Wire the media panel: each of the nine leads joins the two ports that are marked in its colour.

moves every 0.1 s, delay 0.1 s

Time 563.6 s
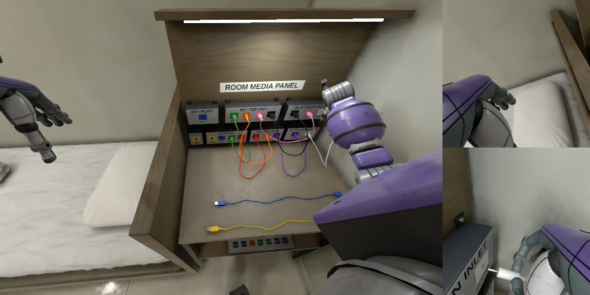C546 R617598385499589545600500503000t516535606i522555608m507545562r490544556e592576289 L419548302500600500545500411096t515512623i521394624m504394625r487393622e385538233 E473546

R500499501493505500500
R500498501491506500500t504512494
R499499501490506500500
R499500502490507500500
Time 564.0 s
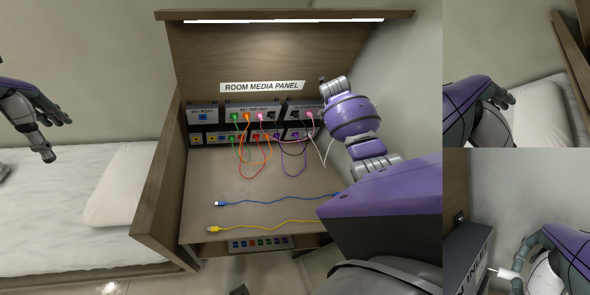C546 R617598385502594535600500495000t517535606i522555608m507545562r490544556e589572296 L419548302500600500545500411096t515512623i521394624m504394625r487393622e385538233 E473546

R500499503491507500500
R500499503494504500500
hold
hold
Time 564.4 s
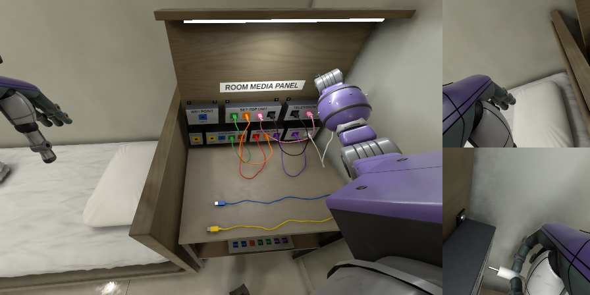C546 R617597386504596526599499489000t518535606i522555608m507545562r490544556e585568302 L419548302500600500545500411096t515512623i521394624m504394625r487393622e385538233 E473546

hold
hold
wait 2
R500501501497498500500
R501501501494495499500t504512493i499489494
